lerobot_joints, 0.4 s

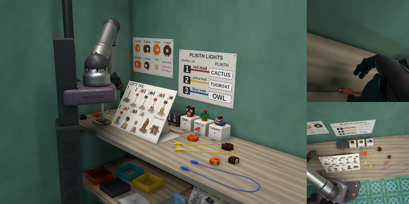R joints -64 57 9 99 -83 40 143, 318 441 76, -1 5 -100, 100 -1 -1, 43, tips 15 18 124, 24 76 125, 6 76 125, -10 41 66, -21 39 59. Torso joints 792. Base. Camera -136 -1596 602, 29 93 -24, 95 -30 0
{"j1.pos": -63.8, "j2.pos": 56.8, "j3.pos": 8.7, "j4.pos": 98.8, "j5.pos": -83.4, "j6.pos": 40.0, "j7.pos": 143.4, "grip.pos": 45, "thumb_x.pos": 15.1, "thumb_y.pos": 18.0, "thumb_z.pos": 124.0, "index_x.pos": 23.7, "index_y.pos": 75.5, "index_z.pos": 125.2, "middle_x.pos": 6.2, "middle_y.pos": 76.2, "middle_z.pos": 125.4, "ring_x.pos": -9.8, "ring_y.pos": 40.6, "ring_z.pos": 66.1, "little_x.pos": -21.5, "little_y.pos": 39.1, "little_z.pos": 59.1, "t1.pos": 792.4, "forward.pos": 0.0, "left.pos": 0.0, "turn_left.pos": 0.0}

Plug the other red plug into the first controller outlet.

{"j1.pos": -64.1, "j2.pos": 57.8, "j3.pos": 8.7, "j4.pos": 98.1, "j5.pos": -82.4, "j6.pos": 40.9, "j7.pos": 144.1, "grip.pos": 44, "thumb_x.pos": 14.4, "thumb_y.pos": 17.9, "thumb_z.pos": 124.0, "index_x.pos": 23.8, "index_y.pos": 75.5, "index_z.pos": 125.0, "middle_x.pos": 6.2, "middle_y.pos": 76.1, "middle_z.pos": 125.4, "ring_x.pos": -9.9, "ring_y.pos": 40.6, "ring_z.pos": 65.5, "little_x.pos": -21.2, "little_y.pos": 39.1, "little_z.pos": 59.1, "t1.pos": 792.5, "forward.pos": 0.2, "left.pos": 0.2, "turn_left.pos": 0.0}
